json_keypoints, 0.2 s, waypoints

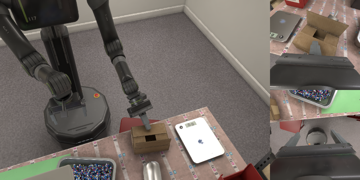R 588 -9 224, 0 0 -100, 0 -100 0, 110. L 659 320 79, 81 15 -57, 19 -98 0, 0. Camera 1187 46 1044, -60 23 -76, 34 94 2
{"right": {"points": [588.6, -8.9, 344.4, 588.4, 55.9, 224.3, 588.3, -74.1, 224.6]}, "left": {"points": [561.9, 301.6, 146.5, 661.0, 310.4, 78.7, 657.2, 330.0, 78.6]}}

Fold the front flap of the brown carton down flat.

{"right": {"points": [588.2, -9.0, 344.6, 588.1, 55.9, 224.5, 588.1, -74.1, 224.6]}, "left": {"points": [562.1, 301.2, 144.1, 660.9, 309.9, 75.8, 657.1, 329.6, 75.7]}}
